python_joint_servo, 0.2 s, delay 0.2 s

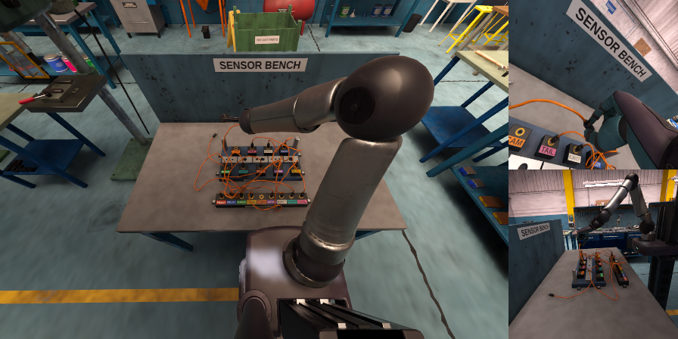R joints 2 23 32 110 90 -37 -75, 575 148 233, 24 -6 -97, 96 -15 24, 3, tips 16 34 124, 16 59 125, 7 45 64, -11 42 57, -22 42 52. Torso joints 751. Base. Head 0 57. Camera 11 154 763, 54 0 -84, 0 -100 0
arm.servo_j([0.030, 0.406, 0.551, 1.921, 1.565, -0.641, -1.317])
arm.gripper.move(0.003)
arm.move_thumb(0.016, 0.034, 0.124)
arm.move_index(0.016, 0.059, 0.125)
arm.move_middle(0.007, 0.045, 0.064)
arm.move_ring(-0.011, 0.042, 0.057)
arm.move_little(-0.022, 0.042, 0.052)
torso.move(0.751)
base.move(0.000, 0.000, 0.000)
head.move(0.000, 1.000)

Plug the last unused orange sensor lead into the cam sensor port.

arm.servo_j([0.215, 0.416, 0.650, 2.016, 0.925, -0.329, -0.794])
arm.gripper.move(0.000)
arm.move_thumb(0.016, 0.040, 0.122)
arm.move_index(0.017, 0.051, 0.122)
arm.move_middle(0.007, 0.045, 0.063)
arm.move_ring(-0.011, 0.043, 0.056)
